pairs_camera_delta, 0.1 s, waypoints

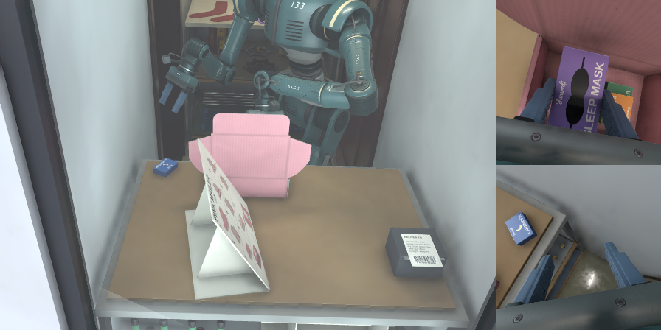R -266 -205 1710, -47 87 15, -65 -45 60, 67. L 48 -45 1536, -3 100 9, -100 -2 -6, 57. Base. Camera 1769, 4 -82 -57

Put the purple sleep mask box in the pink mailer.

R: position x=+0 y=+0 z=+1 rotation rx=-0.1 ry=+0.2 rz=+0.0 | L: position x=-1 y=+37 z=+30 rotation rx=+0.8 ry=+0.1 rz=+0.1 grip=-2 | base forward=+0 left=+1 turn_left=+0.0
